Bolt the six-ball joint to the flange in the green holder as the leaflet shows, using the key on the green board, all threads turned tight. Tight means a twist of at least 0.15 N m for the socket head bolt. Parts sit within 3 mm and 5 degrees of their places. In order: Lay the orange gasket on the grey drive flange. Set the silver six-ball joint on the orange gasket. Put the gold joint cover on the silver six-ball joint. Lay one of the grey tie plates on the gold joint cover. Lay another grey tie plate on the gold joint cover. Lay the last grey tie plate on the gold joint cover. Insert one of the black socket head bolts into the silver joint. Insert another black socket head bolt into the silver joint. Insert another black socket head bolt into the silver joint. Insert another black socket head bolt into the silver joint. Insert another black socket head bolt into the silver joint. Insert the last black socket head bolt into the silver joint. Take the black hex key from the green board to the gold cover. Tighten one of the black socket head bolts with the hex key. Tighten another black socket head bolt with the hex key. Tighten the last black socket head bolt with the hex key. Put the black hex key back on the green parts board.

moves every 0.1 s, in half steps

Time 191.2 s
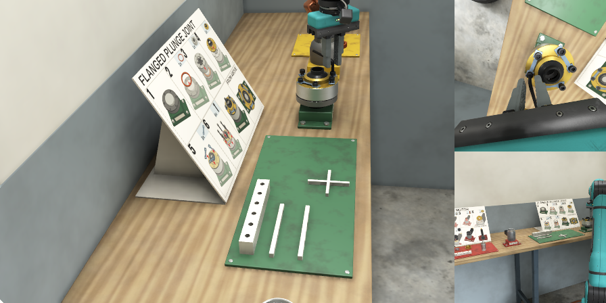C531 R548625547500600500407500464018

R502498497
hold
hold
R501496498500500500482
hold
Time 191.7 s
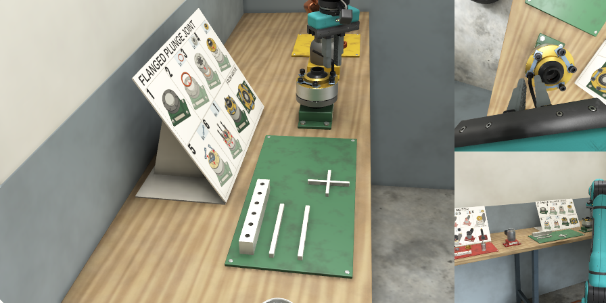C531 R548625547500600500407500464006

hold
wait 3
R501486498
R501474498500502500500
R493464500502510501500
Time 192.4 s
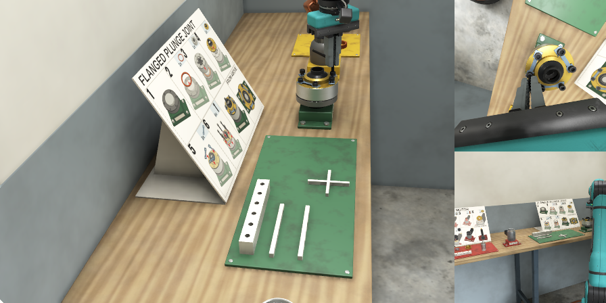C531 R548624547500600500407500464005

R482464503502524501500
R466470505503544502500
R454476510504564500500
R445478509504578500500
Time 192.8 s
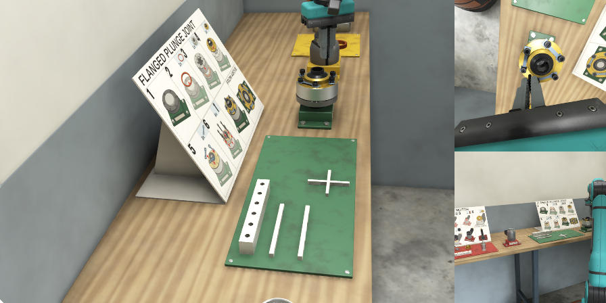C531 R544619548500600501401500483005

R443480510504582500500
R447484510504578500500
R452488510505570499500
R463494508504554500500
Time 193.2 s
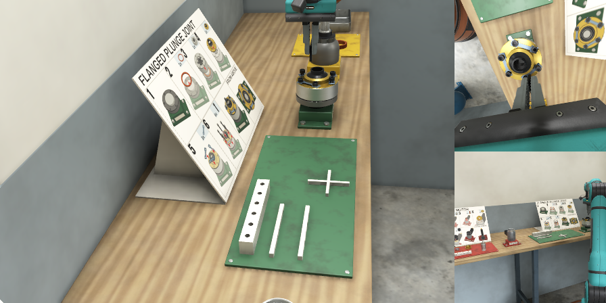C531 R535617550501600504403500526005

R472504504503538499500
hold
R494502499500510500500
hold
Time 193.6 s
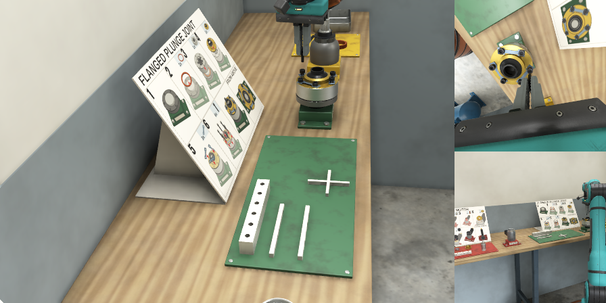C531 R531618551502600504409500541005

hold
hold
R501510498
R501520498
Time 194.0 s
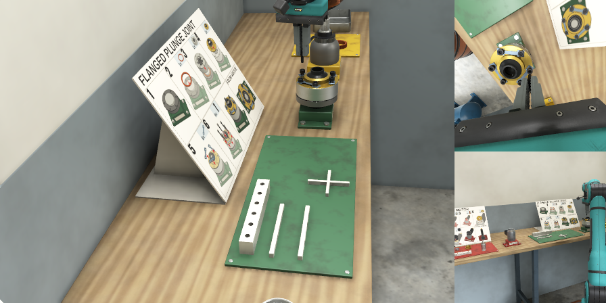C531 R531618551502600504409500542005

R503526499
R503522499
R501514498
R500508496
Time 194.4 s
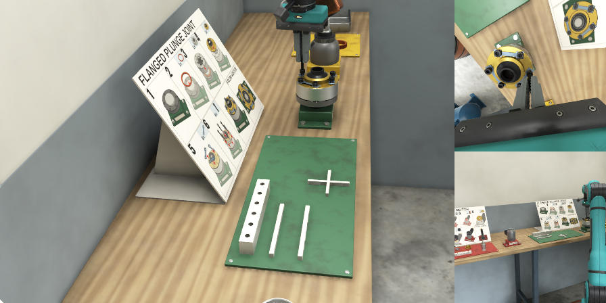C531 R531622551502600504409500542005

hold
R504500498
R504500498
R501502498
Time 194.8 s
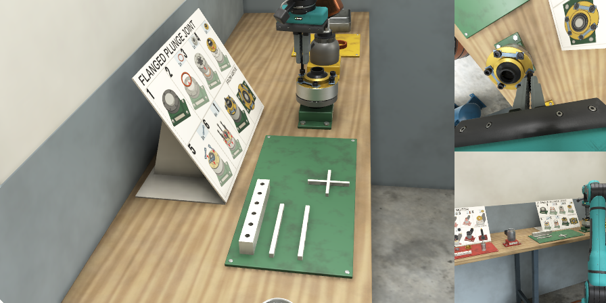C531 R531623551502600504409500542005

R501500498
hold
hold
R501498498
R501500498500500500510
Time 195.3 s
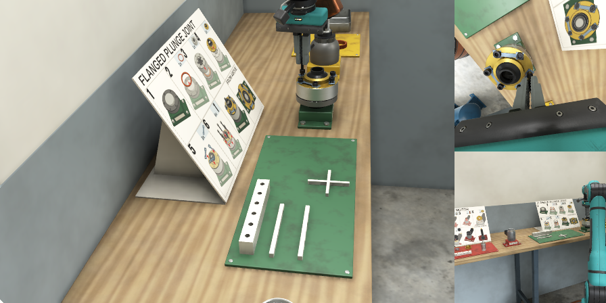C531 R531623551502600504409500542005

hold
hold
hold
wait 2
R495494481496500502500
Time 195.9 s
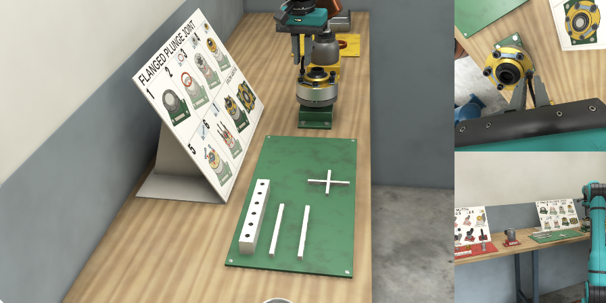C531 R531624551502600504409500542015

R486492466492500505500
R477492458492500505500
R469494467
R463496492497494501500
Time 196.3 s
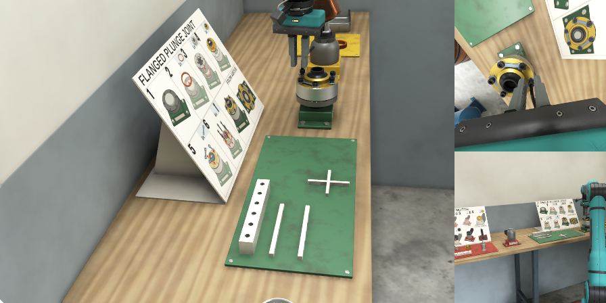C531 R528623546500600501409500542015

R461496521499490502485
R475498548500486500500
R497498566500484500500
R529496564500484500500
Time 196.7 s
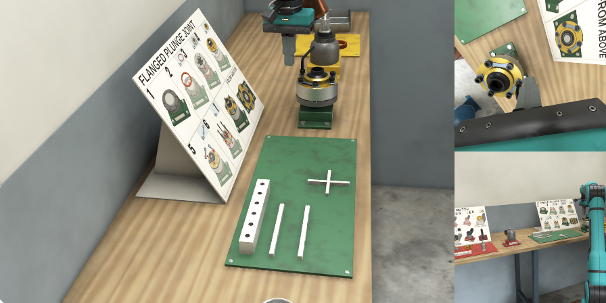C531 R523623551500600500407500536000

R557496553500484500500
R573494526500484500500
R582496496502484501500
R569496463502484501500
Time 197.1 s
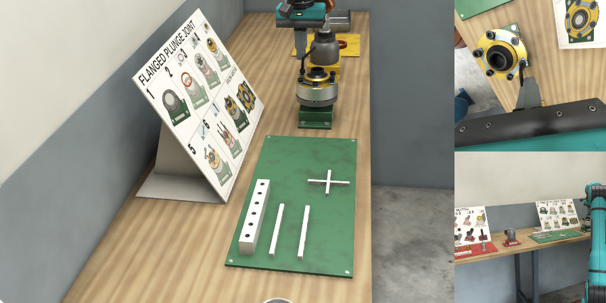C531 R531623558500600500404500529000

R553496436500484500500
R521496424500484500500
R489498421500484500500
R458498435500484500500
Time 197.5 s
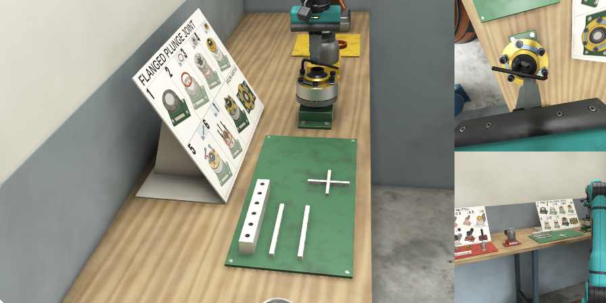C531 R538623547500600500402500519000

R436498454500482500500
R425498489500482500500
R425498520500484500500
R444496550500484500500
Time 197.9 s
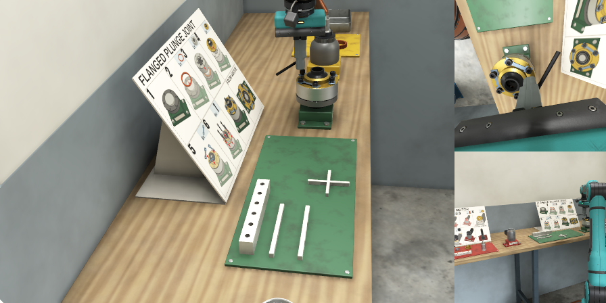C531 R527623544500600500400500510000

R469498570500484500500
R504496575500484500500
R535496570500484500500
R563496547500484500500
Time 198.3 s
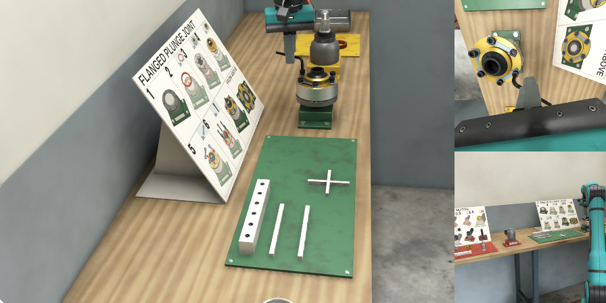C531 R524623555501600500400501501000

R577496519501484503500
R579496485502484501500
R569496455502484501500
R543496433500484500500
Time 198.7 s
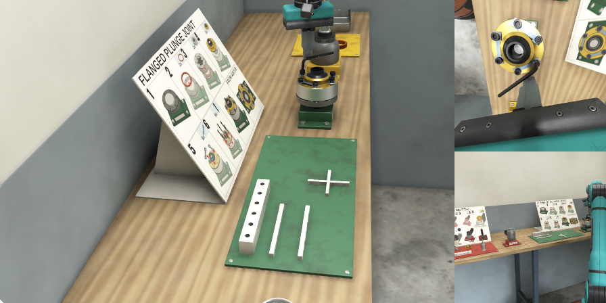C531 R536623555500600500400500492000

R513496421500484500500
R478496424500484500500
R451498438500484500500
R432498466500484500500
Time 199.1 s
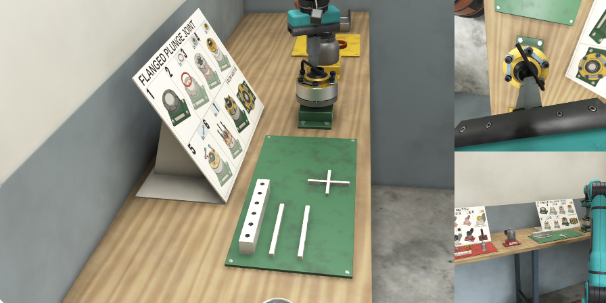C531 R535623544500600500401500483000

R422498497500484500500
R430498530500482500500
R450496556500482500500
R480496572500484500500
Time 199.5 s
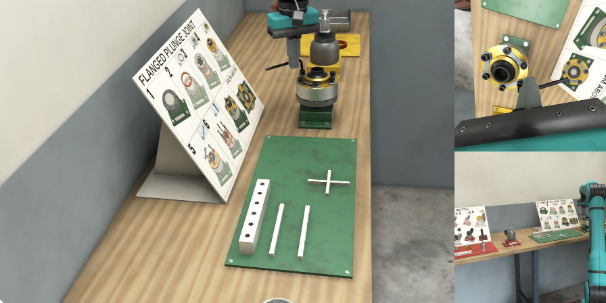C531 R524623546500600500403500474000

R510496576500484500500
R544496562500484500500
R567496543500484500500
R579496508500484500500
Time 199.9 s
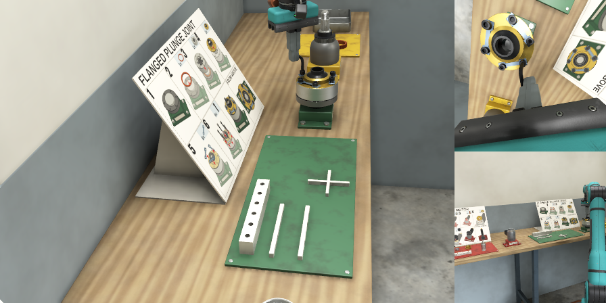C531 R528623557500600500406500465000

R579496478502484501500
R561496446502484501500
R537496427500484500500
R503496422500484500500
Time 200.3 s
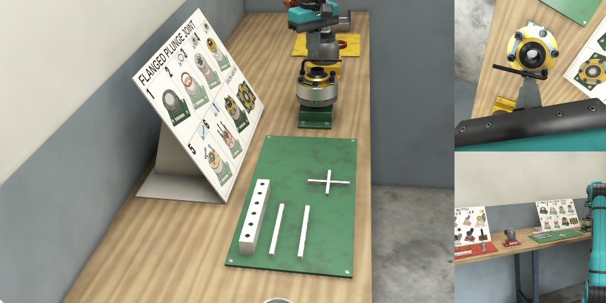C531 R538623552500600500410500457000

R472498427500484500500
R443498447500484500500
R426498472500484500500
R425498508500484500500
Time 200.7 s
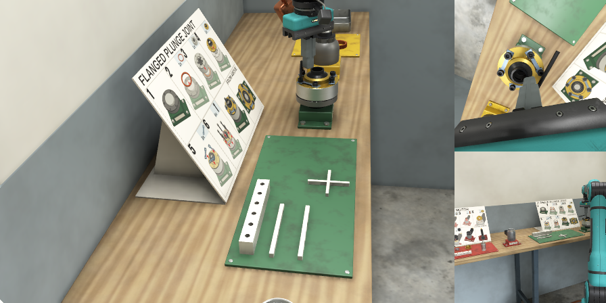C531 R533623543500600500413500450000

R433498537500482500500
R460496562500482500500
R488496574499484502500
R522496572499484502500
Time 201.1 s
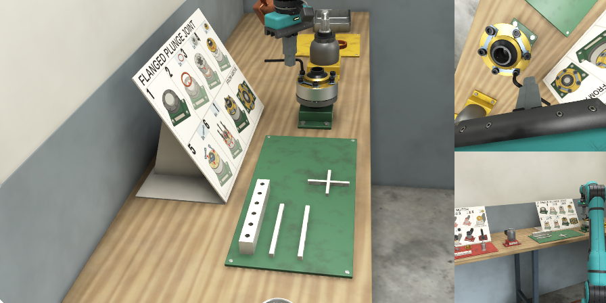C531 R523623549500600500418501442000

R550496561500484500500
R572496532502484501500
R581496502502484501500
R574496467500484500500
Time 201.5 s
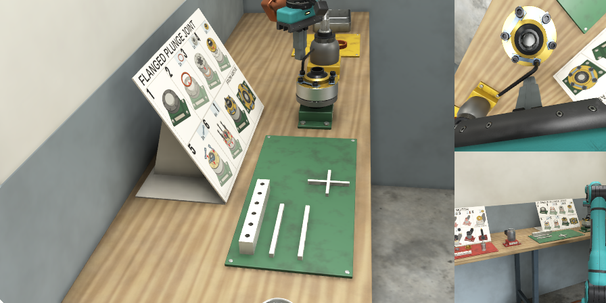C531 R532623558500600500425500434000

R557496441500484500500
R525498424500484500500
R495498420500484500500
R463496431500484500500
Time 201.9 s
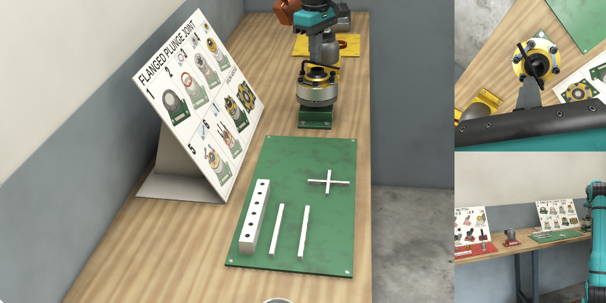C531 R538623548500600500431500428000

R438498451500484500500
R425498485500484500500
R424498513500484500500
R439496535500488500500
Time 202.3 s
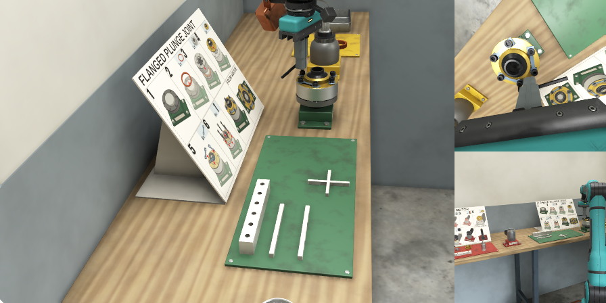C531 R527623543500600500437500422000

R460496546
R481496547
R496496542
R503498537
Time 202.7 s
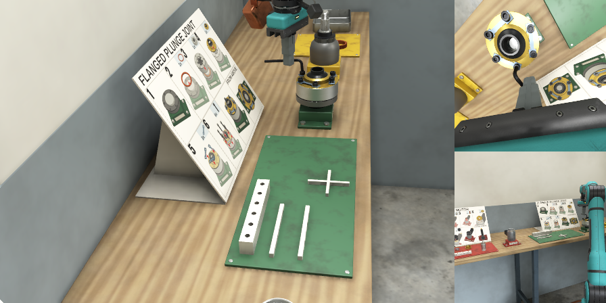C531 R522623550500600500440500420000

R508498533
R508498526
hold
hold
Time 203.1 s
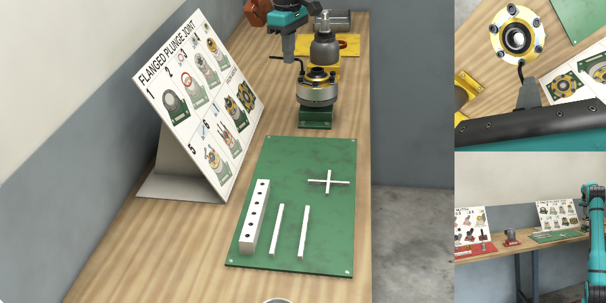C531 R523623553500600498440499420000

hold
hold
hold
R498492496
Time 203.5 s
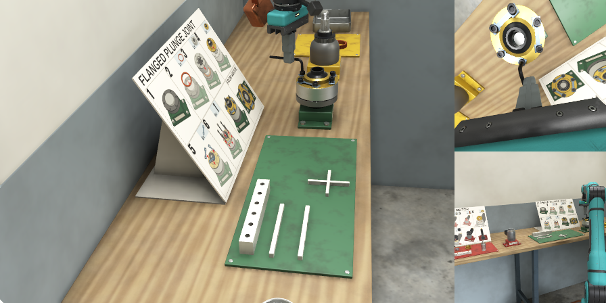C531 R523623553500600498440498420000

R496484484
R507474481504500500500
R525470482504502500500
R542478488502506501500
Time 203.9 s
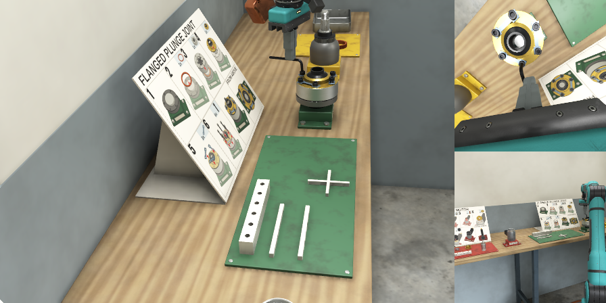C531 R524621552500600500439500421000

R549496492502506501518
R538520495
R523536497
R511530497
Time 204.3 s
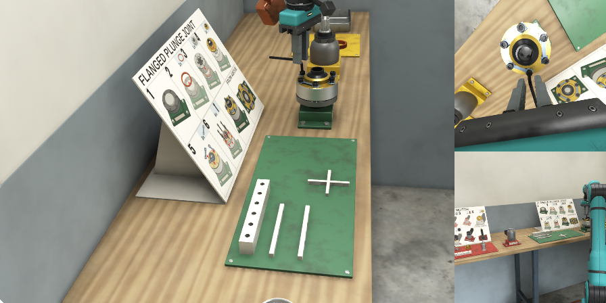C531 R530622551499600500437500422018

hold
hold
hold
R501498498
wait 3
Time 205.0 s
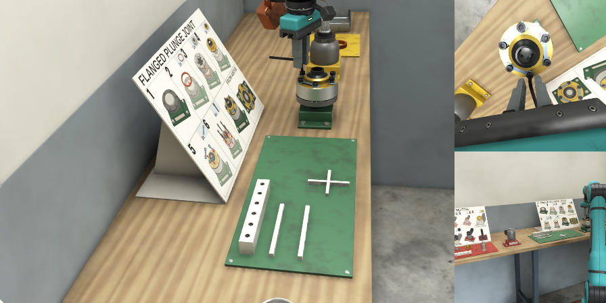C531 R530625551500600500437500422018

hold
R501496498500498500500
R501498498500496500482
hold
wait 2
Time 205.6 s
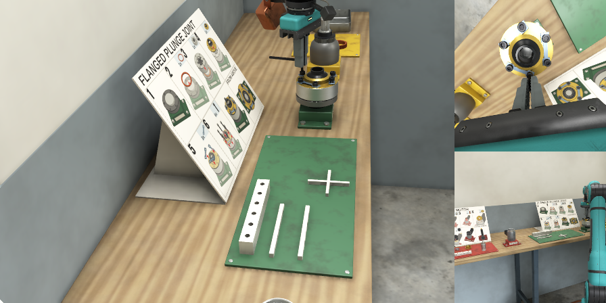C531 R530625551500600500439500421005

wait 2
R502486497
R502474497500502500500
R505464496500512500500
R508456491502528501500
R514462488502552501500
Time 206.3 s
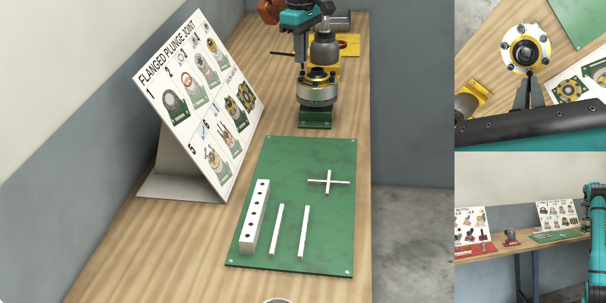C531 R530621550500600500435500424005

R517478484502574501500
R520484482502590501500
R524486480503598502500
R526490476504602500500
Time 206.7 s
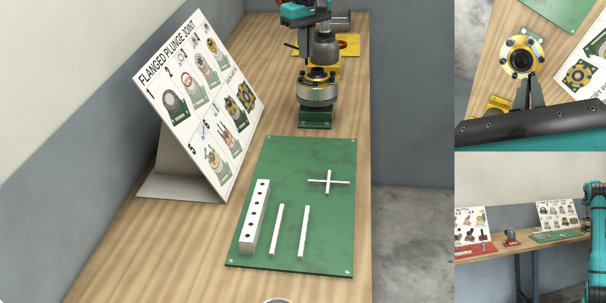C531 R533618548499600501408500460005

R526494476504602500500
R526496476503602499500
R526496476503602499500
R526496476503604499500
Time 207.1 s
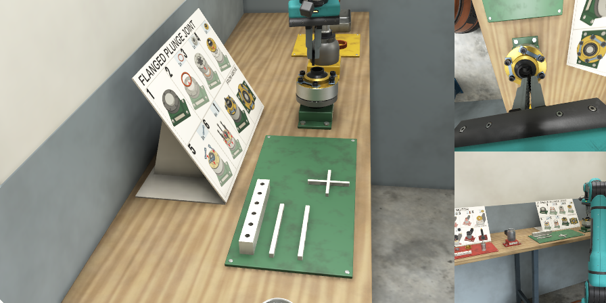C531 R537618545500600503401500515005

R526496476504604498500
R527496474504604498500
R527496474502602497500
R527496474502602497500
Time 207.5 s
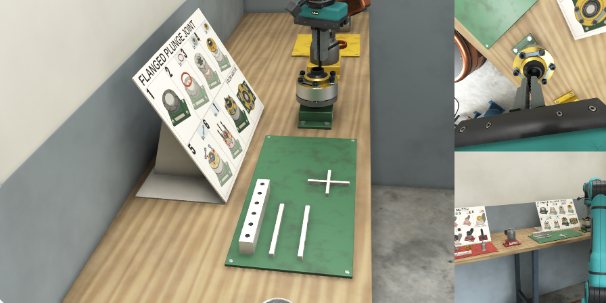C531 R540618541503600504421500561005

R527496474502602497500
R526496476502598497500
R525496478501590498500
R520496482501574498500
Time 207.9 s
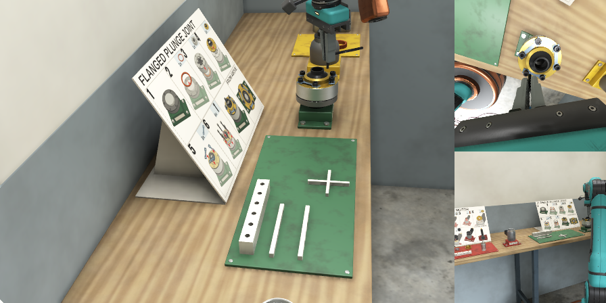C531 R545618537507600502471500596005

R515496486501554498500
R509496489500532500500
R504496493498516499500
hold
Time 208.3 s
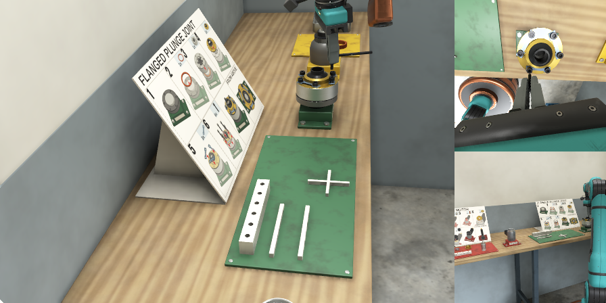C531 R547618536508600501494500600005

hold
hold
hold
R504510498
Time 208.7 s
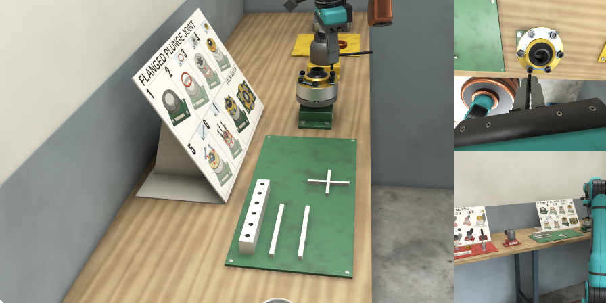C531 R547618536508600500495500600005

R504522498502498501500
R504526498
R503522499
R501514498500498500500
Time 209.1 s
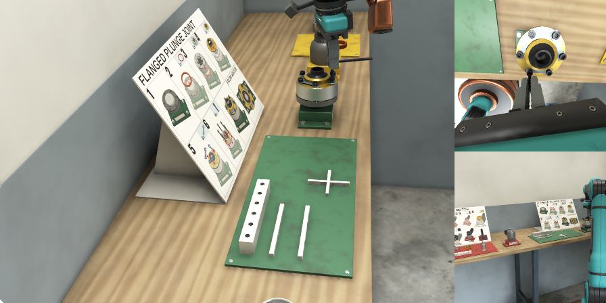C531 R547622536508600501494500600005

R500508500
R499504497
R502500497
R502500497
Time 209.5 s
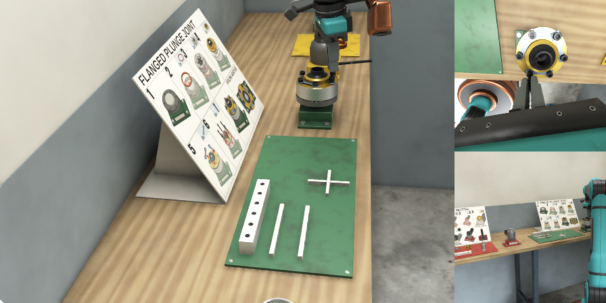C531 R547623536508600500494500600005

R503500499
hold
hold
hold
R501500498
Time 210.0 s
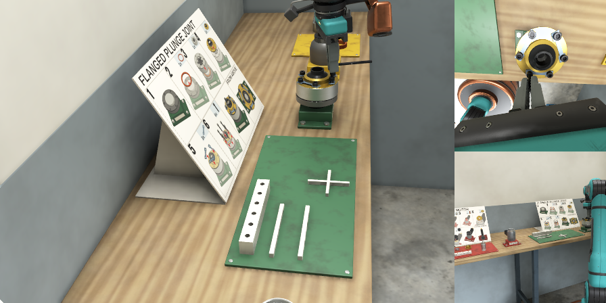C531 R547623536508600500494500600005

R501500498500500500510
hold
hold
R502498497
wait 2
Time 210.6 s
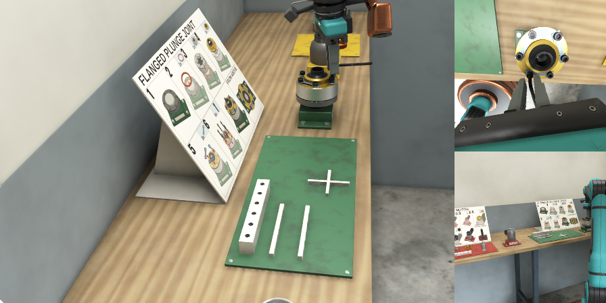C531 R547624536508600500494501600015

R483494497501500510500
R464492497500500516500
R456492504500500516500
R459494513
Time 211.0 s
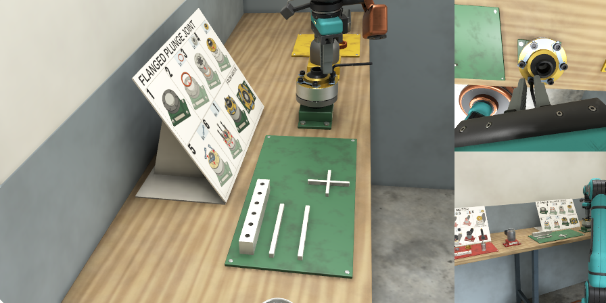C531 R543623536502600500494500600015

R478498529
R500498542501502503485
R532496543
R559496534502504501500
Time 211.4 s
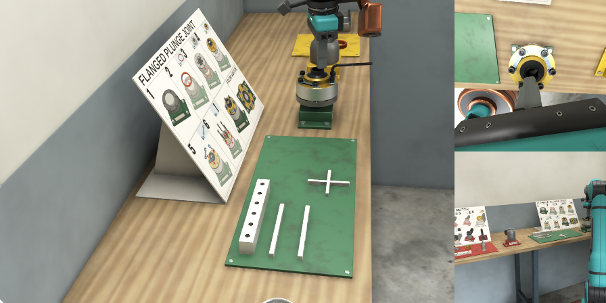C531 R541623542500600500494500600000

R576496506
R576496478
R562496448500502500500
R537496427
